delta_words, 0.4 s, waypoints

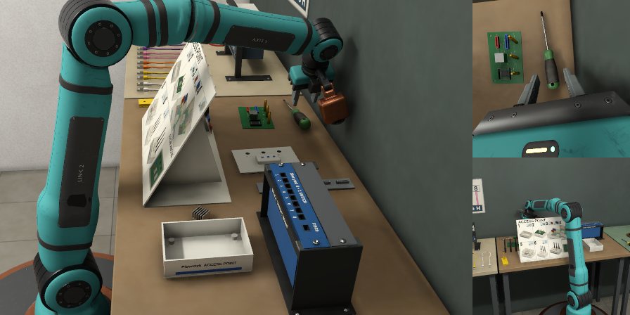R 220 576 1310, -3 90 43, 96 -9 27, 48. Base. Camera 660, 2 51 86, 100 -5 0

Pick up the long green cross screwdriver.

R right 1 down 8 away 3 tipaway 0 B500501500
